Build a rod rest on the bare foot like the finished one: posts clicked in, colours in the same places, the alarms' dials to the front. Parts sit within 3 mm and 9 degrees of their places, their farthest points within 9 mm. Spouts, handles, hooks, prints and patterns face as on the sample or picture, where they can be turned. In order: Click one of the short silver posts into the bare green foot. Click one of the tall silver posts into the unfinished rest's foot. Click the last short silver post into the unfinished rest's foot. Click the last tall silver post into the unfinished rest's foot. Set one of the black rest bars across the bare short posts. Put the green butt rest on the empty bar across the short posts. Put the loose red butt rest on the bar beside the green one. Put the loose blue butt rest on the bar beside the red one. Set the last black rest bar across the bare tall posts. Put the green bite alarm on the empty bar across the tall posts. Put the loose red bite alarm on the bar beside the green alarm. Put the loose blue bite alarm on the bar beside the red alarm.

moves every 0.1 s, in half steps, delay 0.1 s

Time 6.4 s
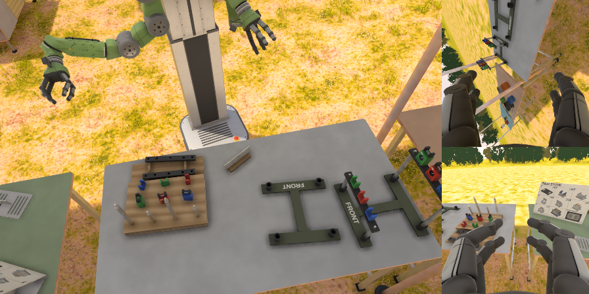C554 R320701466523530407403500476041t518472647i518528647m482528647r482472647e376704548 L528693514548563439482575563126t518574647i518426647m482426647r482574647e504713602

hold
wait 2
R503496502 L504502501
hold
L503502502
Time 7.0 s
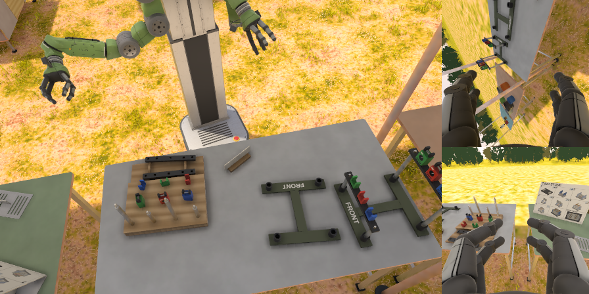C554 R320701466523530407403500476041t518472647i518528647m482528647r482472647e376704548 L528694514548563439482575563126t518574647i518426647m482426647r482574647e504713602

hold
hold
B502501502
B508503508
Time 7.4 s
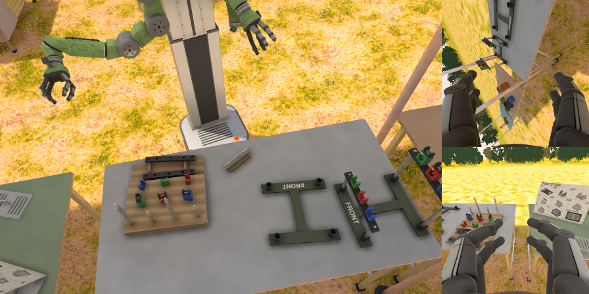C554 R320701466523530407403500476041t518472647i518528647m482528647r482472647e376704548 L528694514548563439482575563126t518574647i518426647m482426647r482574647e504713602

B517507519
B528512531
B538517542
B547521551
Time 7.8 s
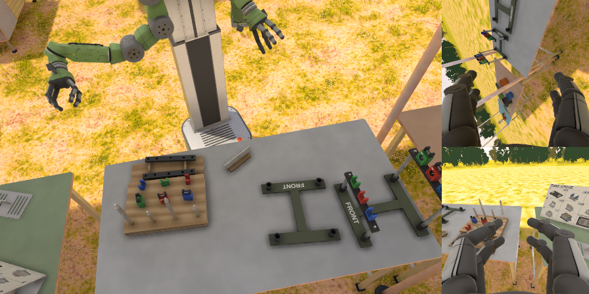C554 R334701453529530409405501470041t518472647i518528647m482528647r482472647e383704540 L538693514552563442478576562126t518574647i518426647m482426647r482574647e508713599

B553524558
B557526563
R503498502 B558527565
B559527566
